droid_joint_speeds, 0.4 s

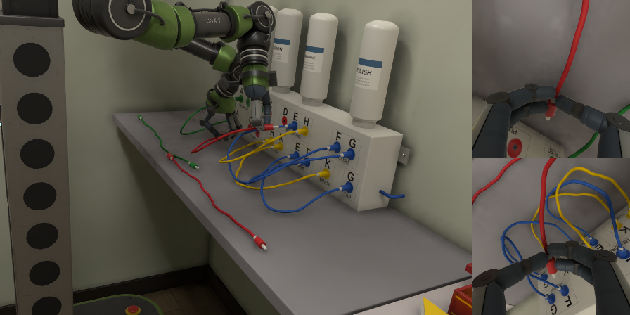R joints -17 -19 112 -28 -110 -39, 350 -198 149, 27 2 -96, 56 81 17, 2, tips 0 -12 129, 12 4 131, -12 11 131. L joints -28 5 66 -20 -104 -20, 402 109 23, 12 5 -99, -63 78 -3, 3, tips 0 13 127, 12 -3 130, -12 -11 130. Torso joints 821. Base. Camera -188 -1060 436, 46 82 -34, 89 -46 9

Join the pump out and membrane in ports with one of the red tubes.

[0.00, 0.00, 0.00, 0.00, 0.00, 0.00, 1.00, 0.000, 0.000, 0.000, 0.000, 0.000, 0.000, 0.000, 0.000, 0.000, 0.00, -0.01, 0.02, 0.00, -0.01, -0.01, 1.00, 0.000, 0.008, 0.004, 0.000, -0.005, 0.004, 0.000, -0.005, 0.003, 0.000, 0.000, 0.000, 0.000]
